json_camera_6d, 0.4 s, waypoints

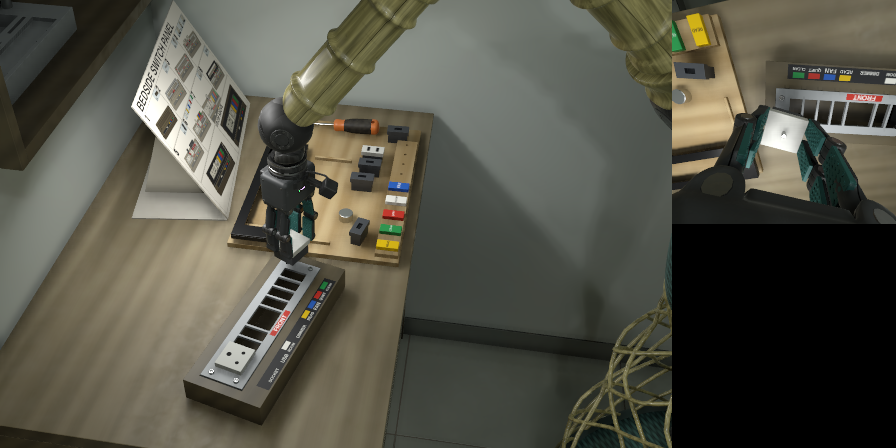R -78 21 1454, 0 76 65, -60 52 -61, 48. Base. Camera 1868, 0 -76 -65
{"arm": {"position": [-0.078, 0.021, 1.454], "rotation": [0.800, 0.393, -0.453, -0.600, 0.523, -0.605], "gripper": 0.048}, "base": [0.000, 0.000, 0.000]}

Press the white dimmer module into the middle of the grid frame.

{"arm": {"position": [-0.120, 0.101, 1.362], "rotation": [0.915, 0.264, -0.305, -0.403, 0.596, -0.695], "gripper": 0.038}, "base": [0.000, 0.000, 0.000]}
